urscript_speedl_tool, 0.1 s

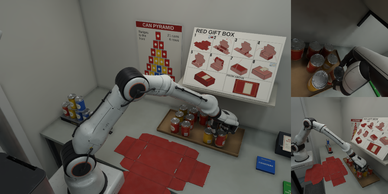R 359 905 895, 0 100 0, 94 0 33, 26, tips 22 34 176, 22 101 178, 9 62 91, -14 58 81, -31 58 73. Base. Camera 1011, -4 58 81, 100 6 0

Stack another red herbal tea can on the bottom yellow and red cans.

speedl(in_tool([-0.041, -0.041, -0.073, 0.00, 0.00, 0.00]), a=5)
rq_move(233)
set_thumb([0.000, 0.000, 0.000])
set_index([0.000, 0.000, 0.000])
set_middle([0.000, 0.000, 0.000])
set_ring([0.000, 0.000, 0.000])
set_little([0.000, 0.000, 0.000])
set_base([0.000, 0.000, 0.00])
